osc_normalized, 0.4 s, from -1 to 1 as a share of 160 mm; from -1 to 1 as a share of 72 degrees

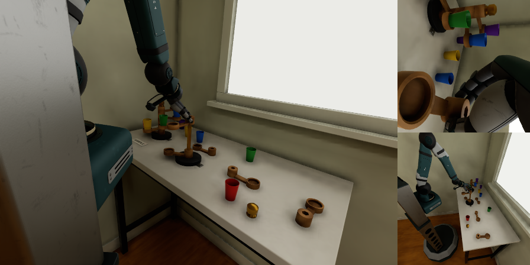R 467 -207 179, 18 -62 -77, 96 27 0, 28, tips 14 23 124, 20 66 125, 4 66 125. Base. Camera -238 -230 367, 94 -3 -33, -1 -100 6

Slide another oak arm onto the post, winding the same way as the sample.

[0.003, -0.001, -0.343, -0.010, 0.007, 0.010, 0.73, 0.000, 0.000, 0.000, 0.000, 0.000, 0.000, 0.000, 0.000, 0.000, 0.000, 0.000, 0.000]
